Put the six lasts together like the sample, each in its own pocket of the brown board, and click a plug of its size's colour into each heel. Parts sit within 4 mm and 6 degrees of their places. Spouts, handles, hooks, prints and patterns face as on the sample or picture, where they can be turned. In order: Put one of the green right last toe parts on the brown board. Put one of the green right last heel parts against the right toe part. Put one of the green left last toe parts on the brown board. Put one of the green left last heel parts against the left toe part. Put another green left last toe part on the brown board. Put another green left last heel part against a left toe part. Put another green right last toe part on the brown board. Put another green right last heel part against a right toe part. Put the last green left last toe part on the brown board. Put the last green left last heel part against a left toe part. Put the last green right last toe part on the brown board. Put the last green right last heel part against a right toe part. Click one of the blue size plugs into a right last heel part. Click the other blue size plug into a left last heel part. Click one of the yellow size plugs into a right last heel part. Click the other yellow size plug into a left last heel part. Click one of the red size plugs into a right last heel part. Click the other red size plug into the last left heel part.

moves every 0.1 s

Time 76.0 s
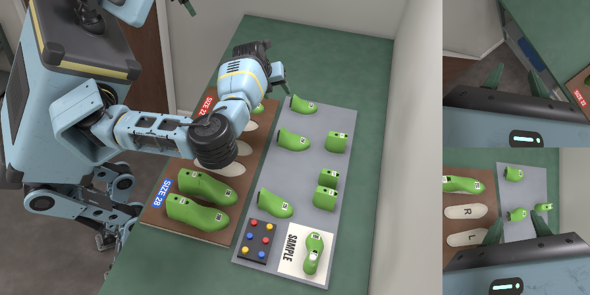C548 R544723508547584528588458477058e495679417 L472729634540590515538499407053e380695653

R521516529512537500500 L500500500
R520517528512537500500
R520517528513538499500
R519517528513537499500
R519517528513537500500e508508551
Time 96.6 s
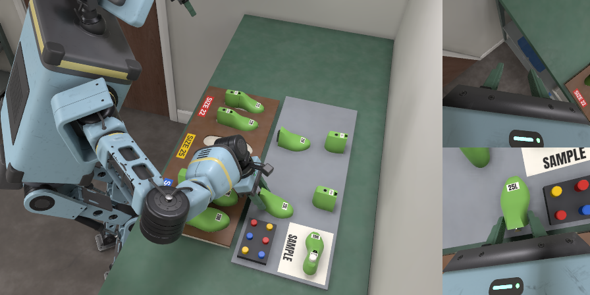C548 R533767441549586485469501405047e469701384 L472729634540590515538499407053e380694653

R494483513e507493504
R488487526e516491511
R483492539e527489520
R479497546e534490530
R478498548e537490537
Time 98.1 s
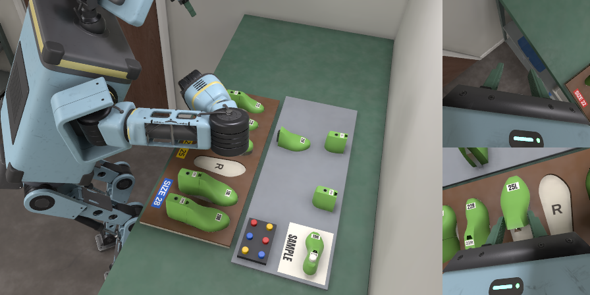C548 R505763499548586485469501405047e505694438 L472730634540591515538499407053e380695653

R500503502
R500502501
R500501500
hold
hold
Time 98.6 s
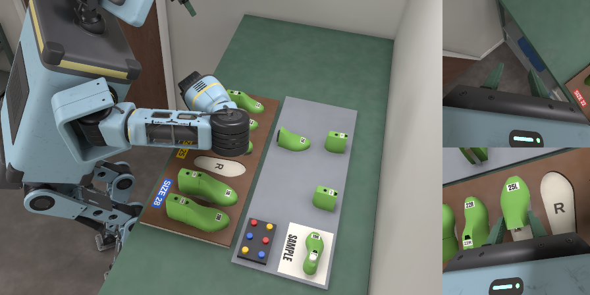C548 R505764500549586486469501405047e505694438 L472729634540590515538499407053e380695653

R499504500
R499508500499501499500
R499509500
R500508500
R500505500
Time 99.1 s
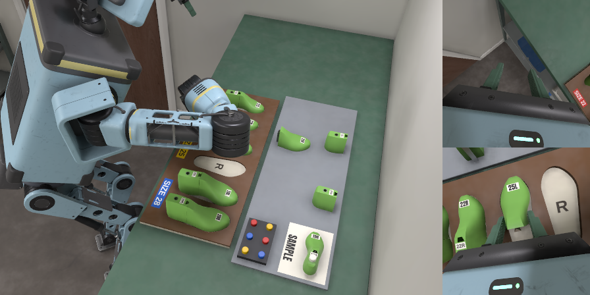C548 R505767500549586484468501405047e505697440 L472729634540590515538499407053e380695653

hold
hold
R500502500500500500513
hold
hold
hold
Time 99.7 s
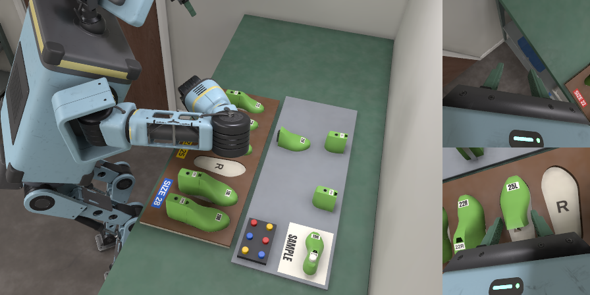C548 R505768500549586484468501405060e505697440 L472729634540590515538499407053e380695653

R499495500
R499488500
R504479500
R510469500e498479489
R522470499500500501497e496478487
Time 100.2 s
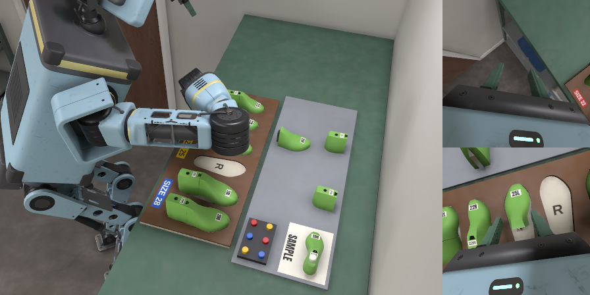C548 R507759500549586484468501405060e505692438 L472729634540590515538499407053e380695653

R536480499500500501497
R546489498
R549496497
R551497498e499499494
R551497498e500498498
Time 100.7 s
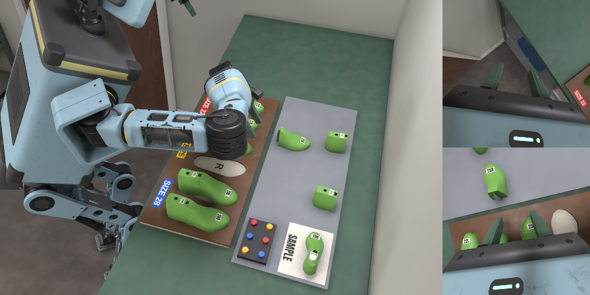C548 R531753498548586484468500405057e503689432 L472729634540590515538499407053e380695653

R551497498e501499501
R550498498e502501505
R550497499500499499500
R550497499
R551497498
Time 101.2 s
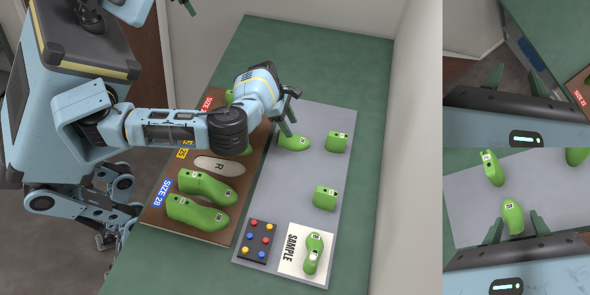C548 R559751497548586484469500405057e504690435 L472729634540590515538499407053e380695653

R551496499
R551496499
R551497499
R547498499
R539499500
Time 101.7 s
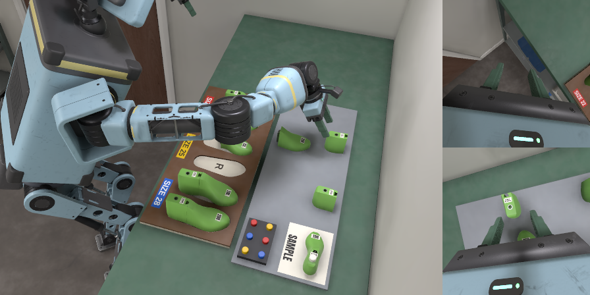C548 R584749496548586484469500405057e506694450 L472729634540590515538499407053e380695653

R527501500
R514506501
R506508501
R502506501
R501503500
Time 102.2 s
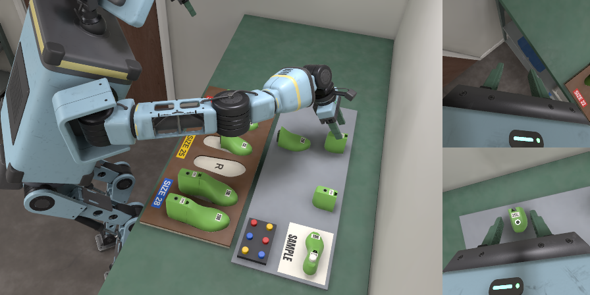C548 R594752496548586484469500405057e506697458 L472729634540590515538499407053e380695653

hold
hold
hold
R499509501501499500500
R499518501
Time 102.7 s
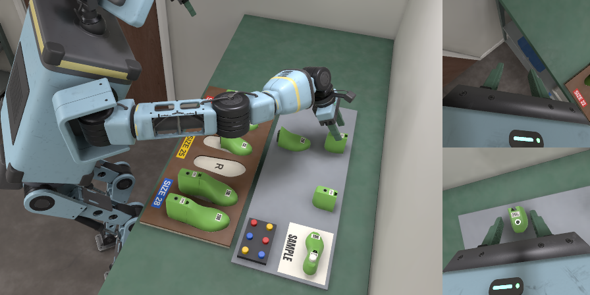C548 R594755496548586485470501405057e506698458 L472729634540590515538499407053e380695653

R499529500
R500533501
R500528501
R500517500
R500507500
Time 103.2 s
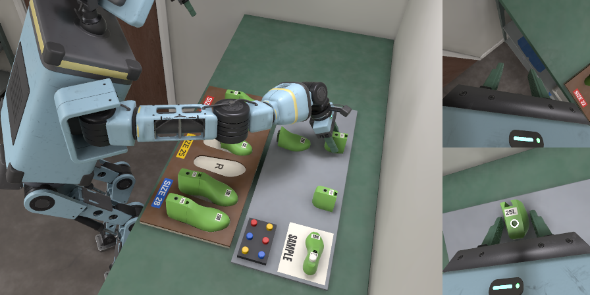C548 R594768496548586485470501405057e506706459 L472729634540590515538499407053e380695653

R500502500
hold
R500500500500500500479
hold
R500500499
hold
R500500500
hold
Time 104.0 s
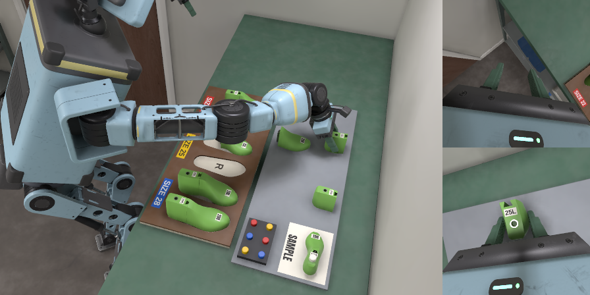C548 R594768496548586485470501405047e506706459 L472729634540590515538499407053e380695653

hold
hold
R500493500500500500490
R499483500
R495469500e501478489
R487461502
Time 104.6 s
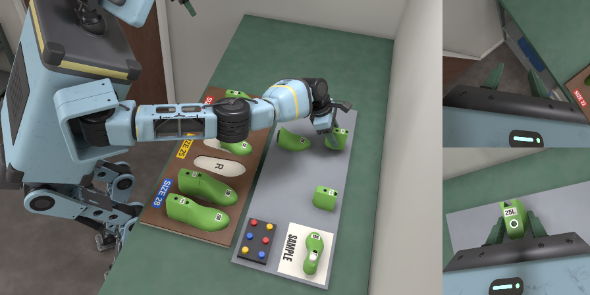C548 R593761496549586485470501405047e506701457 L472729634540590515538499407053e380695653

R474467501
R462479502
R454490502
R450495502
R448498503
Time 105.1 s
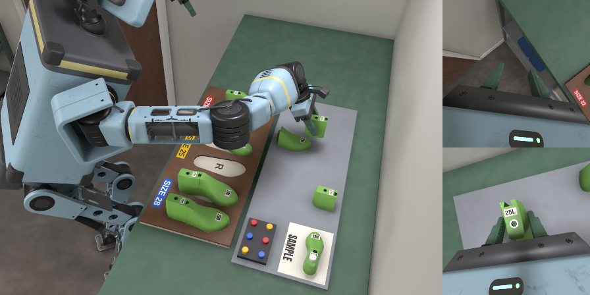C548 R573750497549586486470501405047e505691440 L472729634540590515538499407053e380695653

R448498503
R449498503e496491485
R449498503
R448498504
R448500503
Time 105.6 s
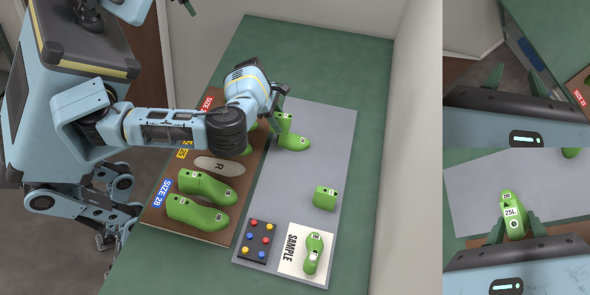C548 R545748499550586486470501405047e503687432 L472729634540590515538499407053e380695653

R449498503e499495500 Le500500501
R449498503e500495504
R448498504e501495507 Le501503501
R448498504e501494511
R448499503499500501500 Le502502500
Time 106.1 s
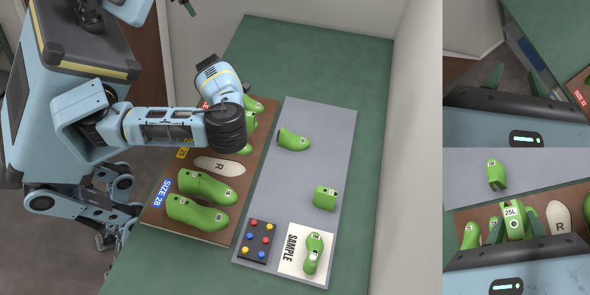C548 R517748500549586486470502405047e503685434 L472730634540591515538499407053e380696653

R450496504
R455498503
R463502502
R477504502
R490508501
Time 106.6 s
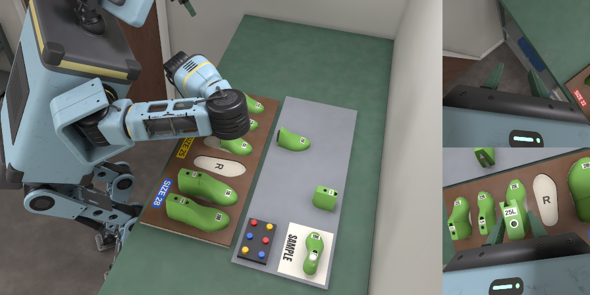C548 R496747502549586486470501405047e504684443 L472729634540590515538499407053e380695653

R496508500
R498505500
R499502501
hold
R500500500
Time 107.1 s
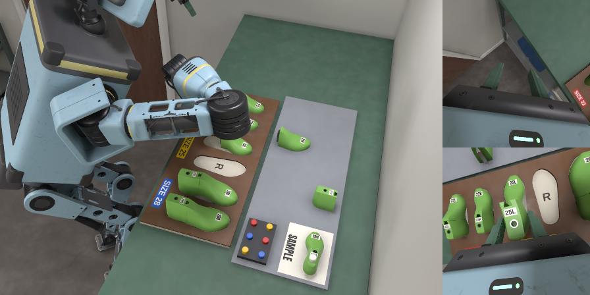C548 R495750502549586486470501405047e505685444 L472729634540590515538499407053e380695653

hold
hold
R500504500500501499500
R500510501
R500514501
R500516500
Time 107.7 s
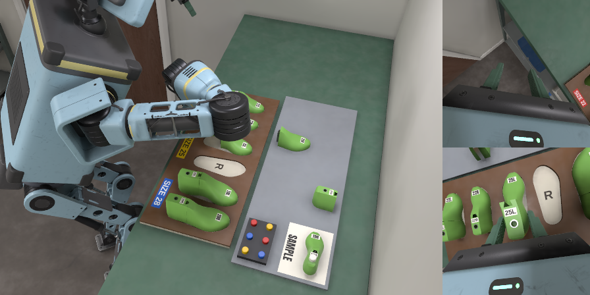C548 R495755502549586485469501405047e505688446 L472729634540590515538499407053e380695653

R500519499
R501522500
R501521500
R500518500e501509503
R500514500e501506502
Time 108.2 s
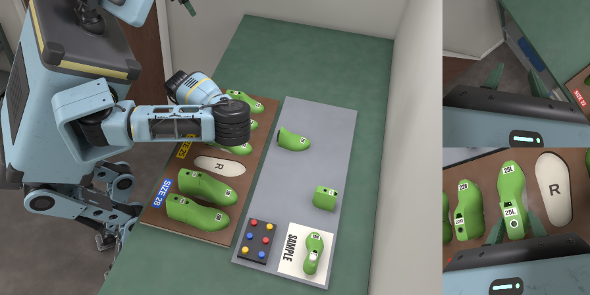C548 R495765502549586485469502405047e506695447 L472729634540590515538499407053e380695653

R500511500e500507503
R500507500e500504502
hold
hold
R500503500500499500513
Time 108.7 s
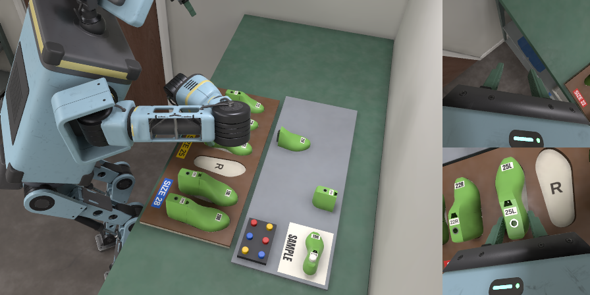C548 R495767502550585485469502405047e506696448 L472729634540590515538499407053e380695653

hold
hold
hold
hold
R500495500
R500488500
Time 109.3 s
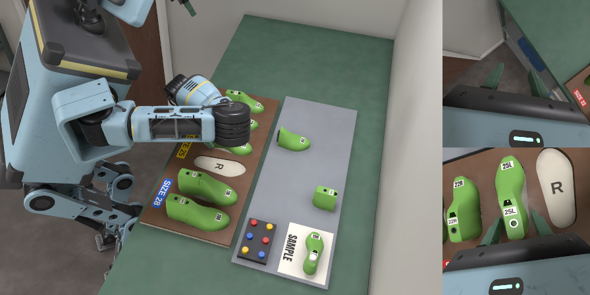C548 R495767502550585486470502405060e506696448 L472729634540590515538499407053e380695653

R500477500
R500467500
R500462500e497476494
R500463500e495474495
R500472500
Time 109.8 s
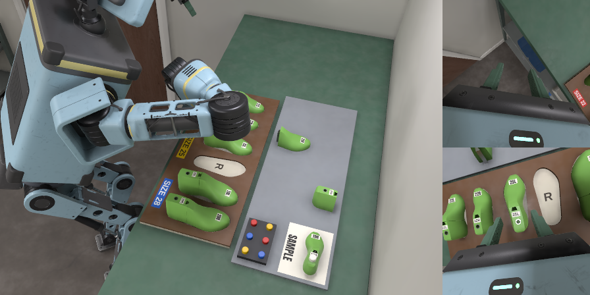C548 R495752502550585486470502405060e505685445 L472729634540590515538499407053e380695653

R500482500
R500491501
R500498500
hold
hold
B500500499
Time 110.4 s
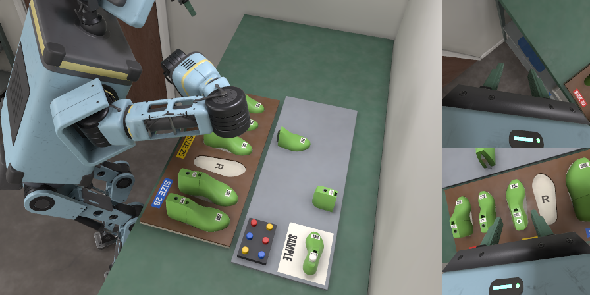C548 R495745502550585486470502405060e504683444 L472729634540590515538499407053e380695653

B498503492
B496509477
B493516460
B490521447
B488525439
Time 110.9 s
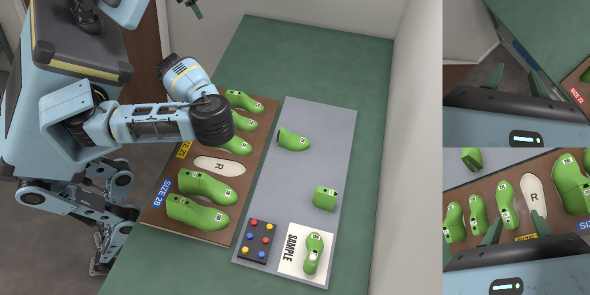C548 R489746494548585480460502408060e492683436 L481729628541590511527499404053e392695657

B488526435
B489525437
B490522444
B492518456
B495511472
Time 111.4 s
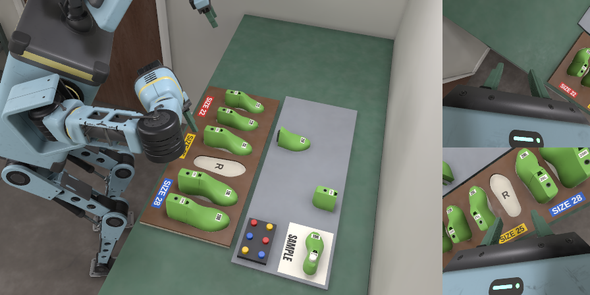C548 R474745482543585470441502419060e464683424 L496729614543590501506499400053e415695662

B498504488
hold
hold
hold
hold
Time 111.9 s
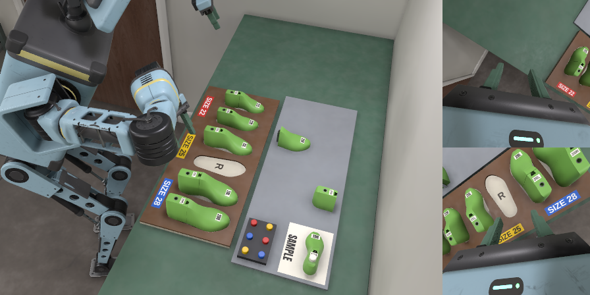C548 R473746480542585469439502421060e462683423 L497729612543590501504499400053e418695662

hold
hold
R502495500e498492500
R506490502500500500503e497487501
R516493505500498500500e499494501
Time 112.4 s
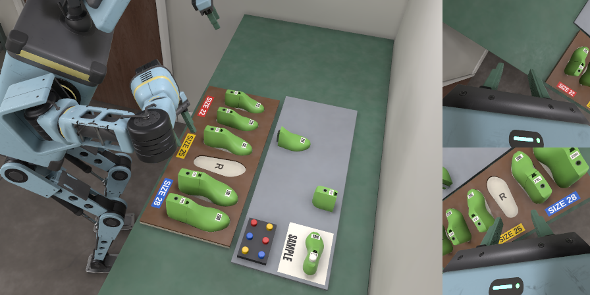C548 R474743481542585469439502421062e461680423 L497729613543590501504499400053e418696662

R526499507500496500500e501501502
R537503509500495500500e503504505
R545505512500495500500e505505508
R549505513501494500500e505505508
R549504513501494500500e506506511
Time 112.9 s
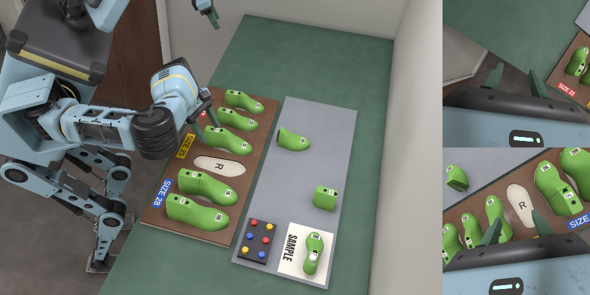C548 R495745486544586473446501416063e463682426 L497729613543590501504499400053e417695662

R549504513500494499500e507506513
R549504514500493499500e508506517
R549504514500493500500e508508517
R549504513501494500500e508508519
R549505513501494500500e508509521
